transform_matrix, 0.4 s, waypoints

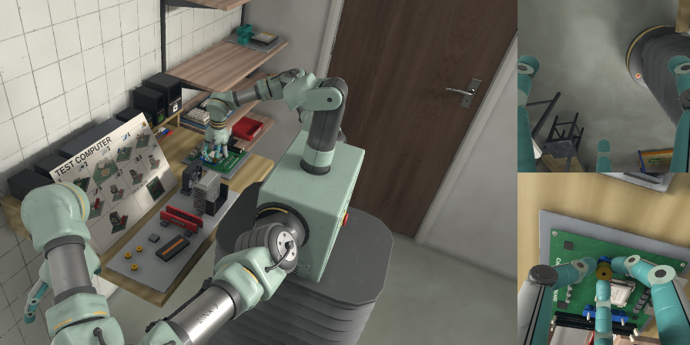R 477 -440 50, 0 0 -100, 96 -28 0, 21, tips 0 -18 147, 16 9 146, -16 9 146. L 329 427 307, -1 0 -100, 30 -95 0, 142, tips 0 82 147, 71 -41 147, -71 -41 147. Base. Camera -89 765 1011, 24 -76 -60, -92 -38 12
right matrix: 0.281 0.960 0.004 0.477 0.960 -0.281 -0.002 -0.440 -0.001 0.004 -1.000 0.050; gripper: 0.021; thumb: 0.000 -0.018 0.147; index: 0.016 0.009 0.146; middle: -0.016 0.009 0.146
left matrix: 0.954 0.301 -0.005 0.329 0.301 -0.954 0.000 0.427 -0.005 -0.002 -1.000 0.307; gripper: 0.142; thumb: 0.000 0.082 0.147; index: 0.071 -0.041 0.147; middle: -0.071 -0.041 0.147
base: 0.000 0.000 0.000

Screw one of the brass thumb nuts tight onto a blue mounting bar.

right matrix: 0.333 0.943 0.002 0.477 0.943 -0.333 -0.002 -0.440 -0.001 0.003 -1.000 0.050; gripper: 0.012; thumb: 0.000 -0.013 0.147; index: 0.012 0.007 0.146; middle: -0.012 0.007 0.146
left matrix: 0.954 0.301 -0.005 0.329 0.301 -0.954 -0.001 0.427 -0.005 -0.001 -1.000 0.307
